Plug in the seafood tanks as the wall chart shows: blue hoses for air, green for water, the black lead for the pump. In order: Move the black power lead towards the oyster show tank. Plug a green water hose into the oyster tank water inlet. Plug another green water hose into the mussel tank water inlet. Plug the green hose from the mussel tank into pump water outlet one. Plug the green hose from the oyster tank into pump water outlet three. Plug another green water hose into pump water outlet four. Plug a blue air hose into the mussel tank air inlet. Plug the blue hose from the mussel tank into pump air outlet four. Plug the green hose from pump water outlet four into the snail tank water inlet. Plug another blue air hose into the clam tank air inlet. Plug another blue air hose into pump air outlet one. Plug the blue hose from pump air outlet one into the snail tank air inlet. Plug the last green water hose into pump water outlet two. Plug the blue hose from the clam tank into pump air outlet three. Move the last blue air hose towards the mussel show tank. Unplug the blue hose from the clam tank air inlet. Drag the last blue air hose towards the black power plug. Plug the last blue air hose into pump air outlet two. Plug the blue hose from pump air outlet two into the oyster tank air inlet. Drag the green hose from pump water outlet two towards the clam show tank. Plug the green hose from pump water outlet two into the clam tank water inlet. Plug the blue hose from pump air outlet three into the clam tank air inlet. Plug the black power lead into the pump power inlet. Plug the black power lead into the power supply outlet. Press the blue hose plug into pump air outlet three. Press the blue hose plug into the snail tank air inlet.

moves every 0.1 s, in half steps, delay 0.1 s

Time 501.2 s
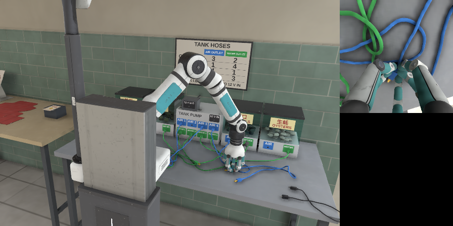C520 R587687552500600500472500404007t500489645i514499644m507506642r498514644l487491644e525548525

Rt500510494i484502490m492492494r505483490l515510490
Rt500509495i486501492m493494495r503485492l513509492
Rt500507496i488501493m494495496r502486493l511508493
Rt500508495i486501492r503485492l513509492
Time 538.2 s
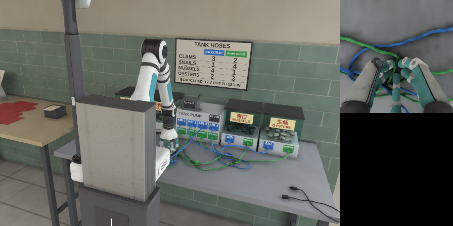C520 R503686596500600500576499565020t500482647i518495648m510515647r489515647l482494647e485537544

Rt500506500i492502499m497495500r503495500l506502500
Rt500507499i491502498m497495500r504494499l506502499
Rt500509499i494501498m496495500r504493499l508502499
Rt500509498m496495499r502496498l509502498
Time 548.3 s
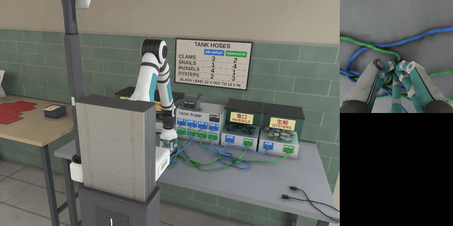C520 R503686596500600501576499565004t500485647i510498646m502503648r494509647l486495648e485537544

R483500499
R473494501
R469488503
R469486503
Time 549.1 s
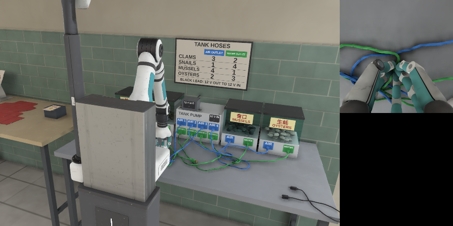C520 R494684598501600500576499565004t500485647i510498646m502503648r494509647l486495648e481536543

hold
hold
hold
hold
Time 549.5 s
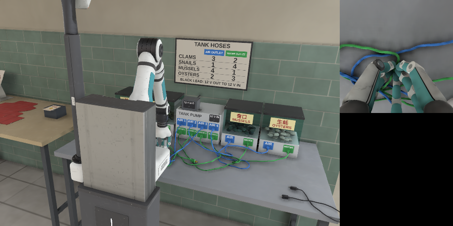C520 R494684598500600500576500565004t500485647i510498646m502503648r494509647l486495648e480536543

hold
hold
hold
R493498499
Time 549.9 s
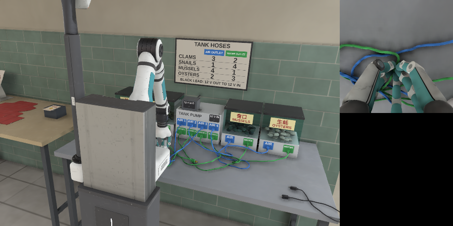C520 R494684598500600500576500565004t500485647i510498646m502503648r494509647l486495648e481536543

R482498500
R465496502
R452496504
R445496506
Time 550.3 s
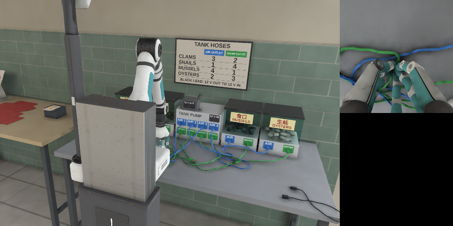C520 R490684598500600500576500565004t500485647i510498646m502503648r494509647l486495648e479536543

R444496508
R442496507
R444496505
R444494505
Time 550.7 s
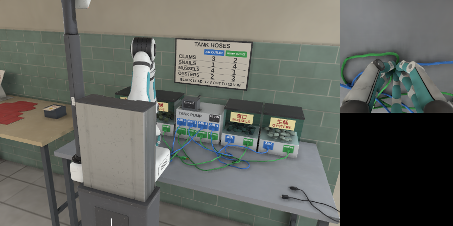C520 R477684600501600500576499565004t500485647i510498646m502503648r494509647l486495648e473536544

R442494507
R441496505
R441496505
R438496503
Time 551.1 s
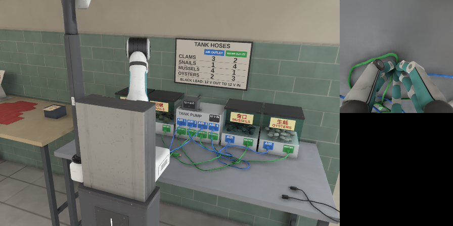C520 R464683602501600500576499565004t500485647i510498646m502503648r494509647l486495648e468536544

R434496497
R431496492
R428496489
R425496487
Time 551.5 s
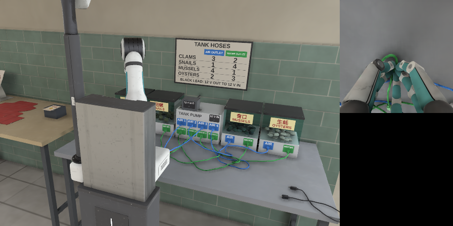C520 R450682602501600500576499565004t500485647i510498646m502503648r494509647l486495648e461536544

R425498487
R431500486
R438504487
R448508488
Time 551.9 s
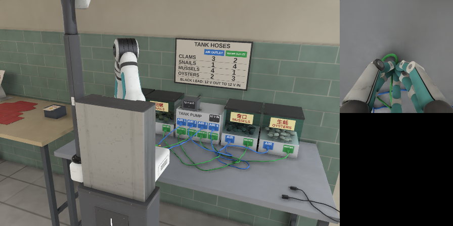C520 R434682600501600500576499565004t500485647i510498646m502503648r494509647l486495648e454537543

R458510488
R469508490
R480504493499500502500
hold
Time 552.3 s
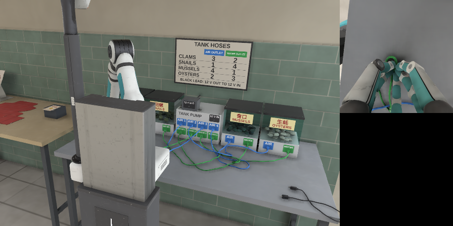C520 R424685598501600500576499565004t500485647i510498646m502503648r494509647l486495648e449539544

hold
R501498498
hold
hold
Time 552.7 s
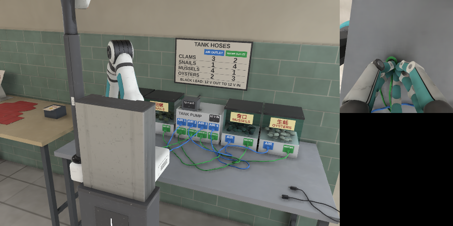C520 R422685597500600500575500566004t500485647i510498646m502503648r494509647l486495648e449539544

R490498502
R481494507
R463490516
R447488523
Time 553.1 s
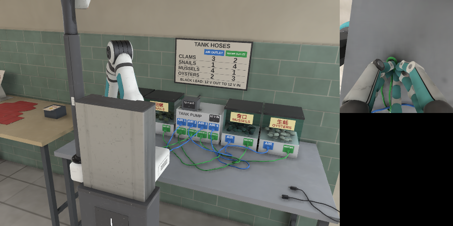C520 R421685598500600500576500566004t500485647i510498646m502503648r494509647l486495648e448540545

R439488530
R439488535i473508479
R449488546
R460492558
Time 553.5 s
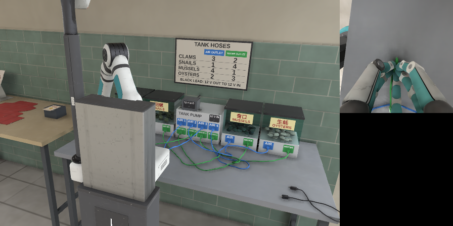C520 R408682605501600500575500566004t500485647i510498646m502503648r494509647l486495648e443543548

R471496569
R477498577
R482500581
R484502578
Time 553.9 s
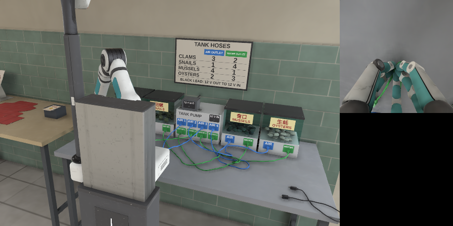C520 R401682620501600499576500565004t500485647i510498646m502503648r494509647l486495648e439550555

R491504573
R493508567
R498512558
R503516547
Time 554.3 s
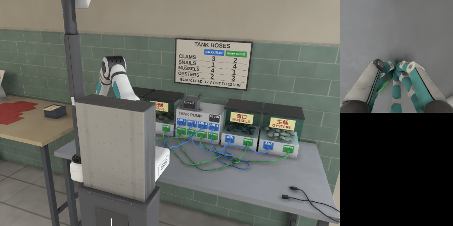C520 R399683637501600499576500565004t500485647i510498646m502503648r494509647l486496648e437560564

R502514528
R501510514m482474475l531510476
R500506506t500516490i480505486m487482483r513481483l524508483
Rt500503496i498499496m500500494r502496494l507502494
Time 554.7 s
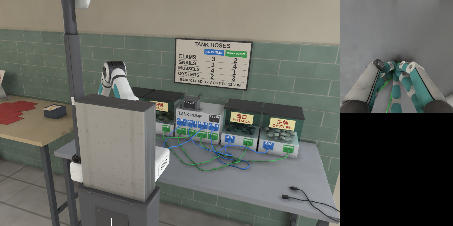C520 R400686644501600499576500565004t500485647i510498646m502503648r494509647l486495648e437566569

Rt500492499i511495500m512516499r493509499l493498498
Rt500489500i514493501m513517498r491511500l490496499
Rt500489501i516491503m514516500r490511501l489497500
Rt500495501i516490505m512514502r494506501l491498501
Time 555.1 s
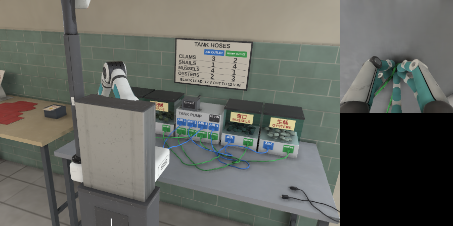C520 R400687644501600499576500565019t500479646i513500642m506511644r490515645l482493645e437566569

Rt500500501i515488506m510512503r499502500l494499501
Rt500501500i514486506m509512504r501499500l496500501
Rt500501500i514484507m508511505l498501501
Ri514484507m503506504
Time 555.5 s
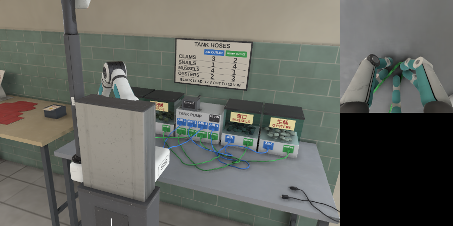C520 R400687644501600500576500565035t500474647i520499643m516520644r485521646l473491646e437566569

Ri515485507m497497501r501500501l500502501
Ri516484507m495494499l501502500
Rt500498500i519483507m497496499r499504501l499501500
R501490496t500494500i524481506m501501500r496508501l495500500
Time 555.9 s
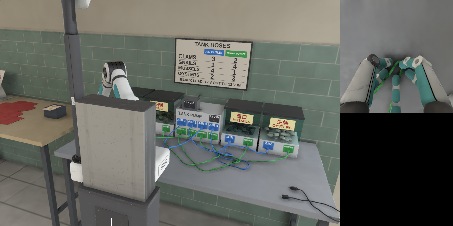C520 R400686644501600500576500565036t500475647i521496644m518524647r486519646l473491647e437566569

R505478494t500492500i529479505m503505500r493512501l491499500
R511458491i530480504m503505500r493512500l491499499
R514440486i527481503r494510500l493499499
R513440485i524483502r496507500
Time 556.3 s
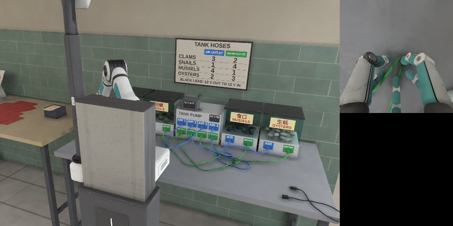C520 R402682643501600499576500565049t500467647i530490646m519526647r481527646l467490647e439563567

R510452485i521486502r499500501
R506470490r502496500l500499500
Ri515490502l501500500
Ri513492502l502500501
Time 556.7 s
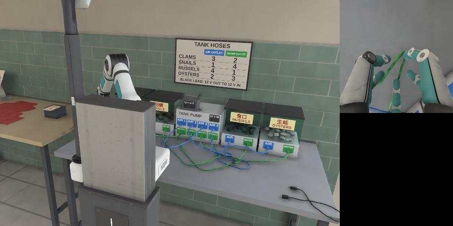C520 R405673641501600500576500565054t500467647i539484647m520527647r478531647l463489646e441556563

Ri511493502r501498500l503501501
Ri509494502l503501500
Ri508494502
R497496497i507495502
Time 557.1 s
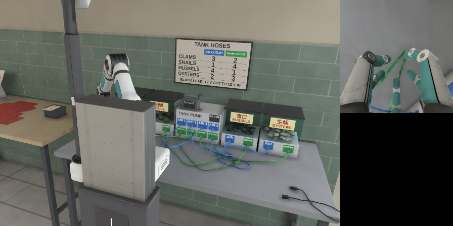C520 R405672641501600499576500565052t500466647i539485648m520527647r480528647l466489647e441556563

Ri506495501
R500498497t500497500i508495501m502502500r498502500l499499500
R504502495t500493500i511494500m504505500r496505500l495498500
R509508495t500490500i516493499m506508500r495508500l492497500
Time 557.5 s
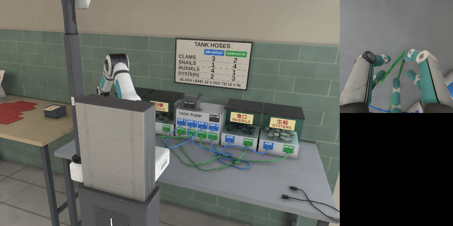C520 R405673641501600499576500565054t500465647i538487648m521528647r479528647l466489647e441556563

R514514493t500489500i519491499m507509500r494509500l490497500
R521518491t500490500i521491498m506509500r494509500l490497500
R521518491i519492499
R521518491i515493499
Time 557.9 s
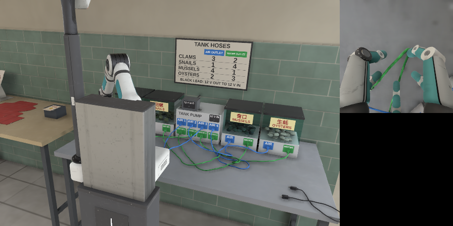C520 R408676640501600499576500565079t500452647i550483646m528538647r472538647l455485647e442556563

R521516491
R520512488i507496500
R520508485i503497500
R519504487i500499500
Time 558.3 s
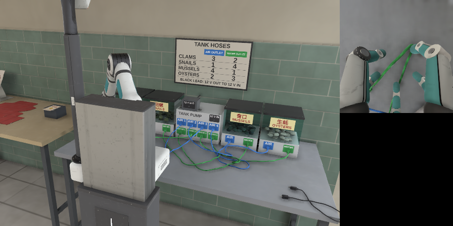C520 R412680638500600500576500565083t500450647i558480646m529540647r471540647l453485647e444556563

R515502489i498500501
R509496492i492504501
R505482494i491505501
R505462494i492504500
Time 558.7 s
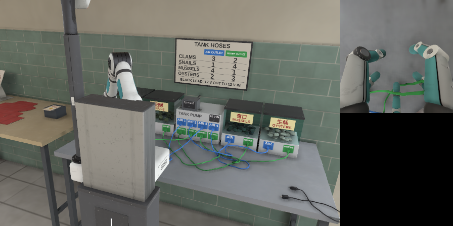C520 R415680636500600500576500566084t500450647i554481647m529540647r471540647l453485647e445554563

R508444491
R509438486
R511446483
R510462485
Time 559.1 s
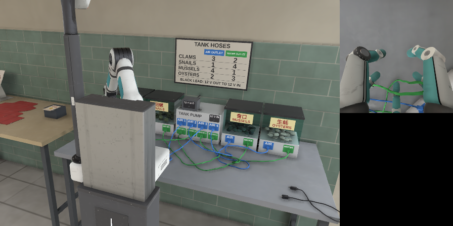C520 R416669634500600500576500566084t500450647i548484647m529540647r471541647l453485647e447549557

R505480491
hold
hold
hold
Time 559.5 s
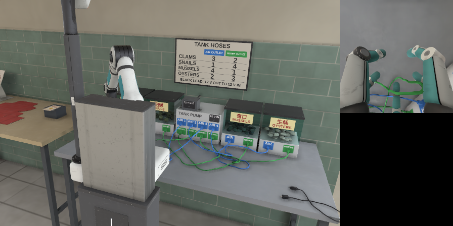C520 R417665633500600500576500566084t500450647i548484647m529540647r471541647l453485647e449546555

R504500498502500488500t500499500i501500500m501501500r499501500l499500500
R507502498502500476500t500495500i504499500m503504500r497504500l495499500
R510504498504500461500t500494500i505499500m504505500r496505500l494498500
R511500499506500453500
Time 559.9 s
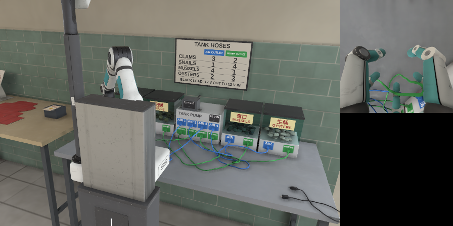C520 R418666633512599500575490565089t500447647i550484647m531542647r469543647l450484647e447547555

R506490500506500453500
R503474500505500457500
R501456498503500471500
R503446497502500486500
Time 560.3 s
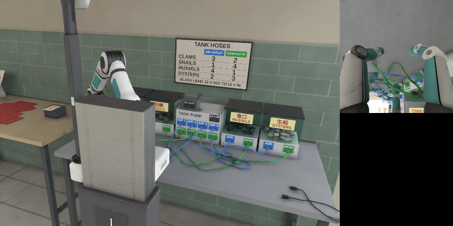C520 R420663634544590503567465565096t500444647i553483647m533545647r467546647l447483647e438552557

R503450497
R503464497
R503480497
hold
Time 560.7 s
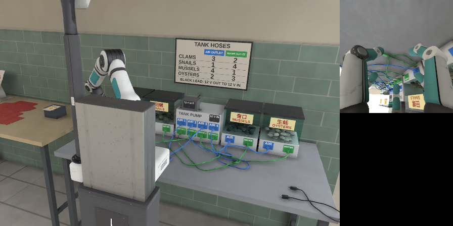C520 R420653634547588504566462565096t500444647i553483647m533545647r467546647l447483647e438550554

hold
hold
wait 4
R507498495493488502500t500504500i497501500m498497500r502497500l503501500
R512500495486472504500t500507500i493502500m496494500r504494500l507502500
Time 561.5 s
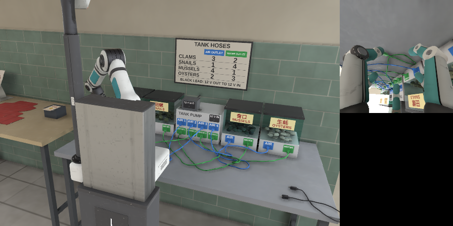C520 R421653633547588504566462565096t500444647i553483647m533545647r467546647l447483647e438550554

R521502494475448508500t500510500i490503500m494492500r506492500l510503500
R526504491467430511500t500511500i489503500m493491500r507491500l511504500
R532506490466422513500t500511500i489504500m493491500r507491500l511504500
R532506490466418513500t500511500i489504500m493490500r507490500l511504500
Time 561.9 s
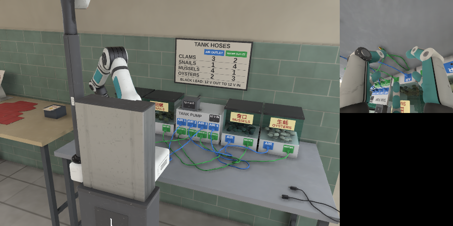C520 R424654632541591504539479590077t500454647i544486647m527538647r472538647l456486647e442546552

R530506492468418513500t500506500i495502500m497495500r503495500l505501500
R530506492473418514500t500505500i495501500m497495500r503495500l505501500
R530506492476418514500t500505498i494502498m496495498r504495498l506502498
R529504490477420512500t500501500i499500500m499499500r501499500l501500500
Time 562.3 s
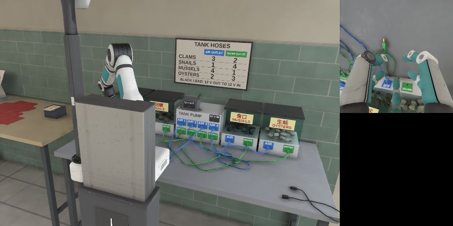C520 R431657631529596503480503598057t500464647i535489647m522530647r478530647l465488647e448542550

R528506492480420512500i499500500m499500500r501499500l501500500
R528506492483420514500t500499501i501500501
R529506490484420513500
R529504490487420513500
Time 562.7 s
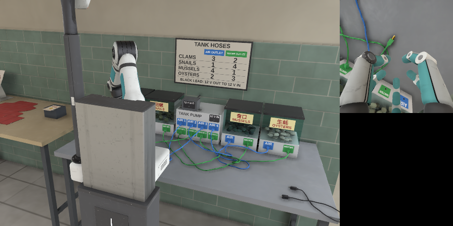C520 R436658629517598502427511567052t500466647i532489646m520528647r480528646l468489646e454540548

R528504492490420512500
R529506493491420514500
R528508492493420512500
R525510492497416510500
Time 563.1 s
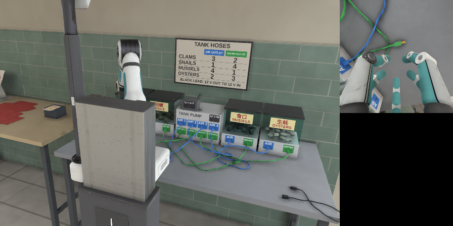C520 R442660628507600501401506512052t500466647i533490647m520528647r480527646l468489646e459538547

R524514494499412507500
R522520495497408503500
R518524497499404502500
R517530499500402500500
